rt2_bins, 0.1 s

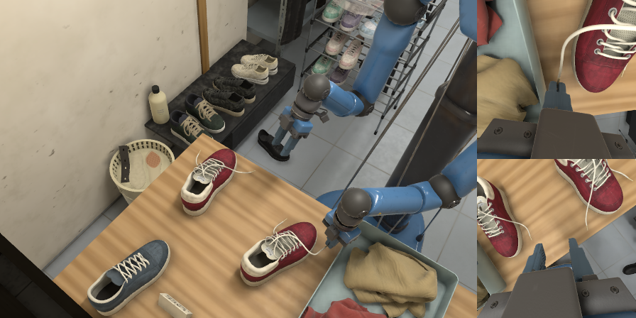R 471 -213 1030, 45 0 -89, -13 -99 -7, 40. L 502 86 908, 8 -2 -100, -1 -100 2, 2. Base. Camera 1045 342 2039, -35 -47 -81, -82 57 2

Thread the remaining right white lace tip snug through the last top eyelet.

0 128 128 128 128 128 128 146 126 125 118 129 132 146 255 128 128 128
